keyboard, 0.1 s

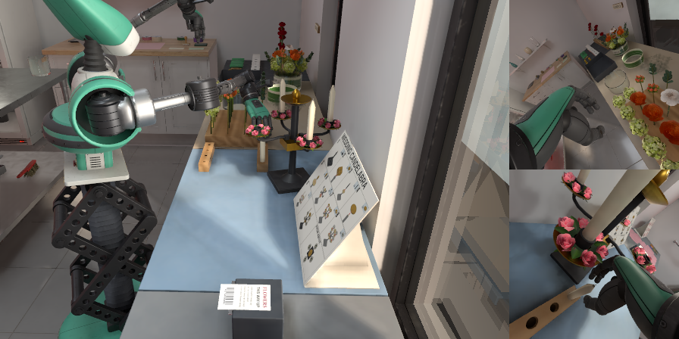R 33 593 1424, 2 100 -5, 51 -5 -86, 33, tips 15 23 124, 24 70 125, 6 71 125, -10 40 66, -21 39 59. L -236 304 1802, 6 100 6, -12 7 -99, 33, tips 15 -23 124, 24 -71 126, 6 -71 125, -10 -40 66, -21 -39 60. Base. Camera 743, 0 46 89, 100 -1 0

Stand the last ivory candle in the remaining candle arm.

R> d1 f11 w1 x1 L> x1
